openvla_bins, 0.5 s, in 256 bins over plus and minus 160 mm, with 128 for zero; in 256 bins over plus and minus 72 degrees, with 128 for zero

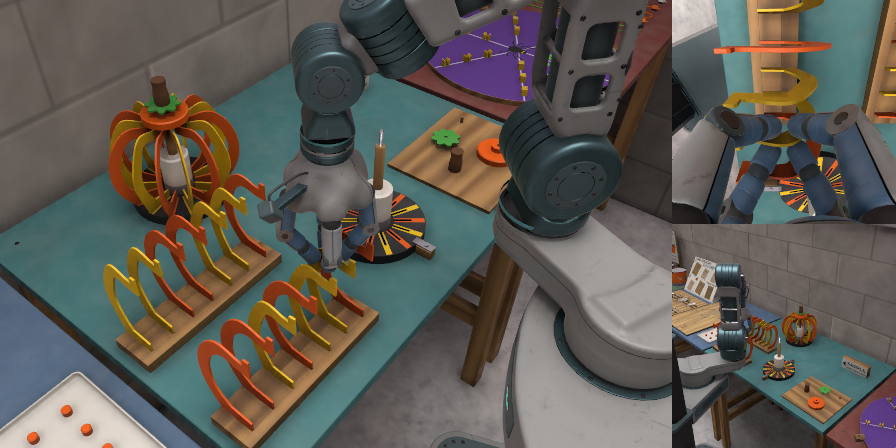R -11 34 819, -1 73 68, -11 -68 73, 14, tips 0 -16 158, 18 0 158, 0 17 157, -17 0 158. Base. Camera 748, 1 -73 -69

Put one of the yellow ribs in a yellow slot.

128 128 128 128 128 128 0 128 135 126 122 128 125 128 121 126 135 128 125 128 128 128
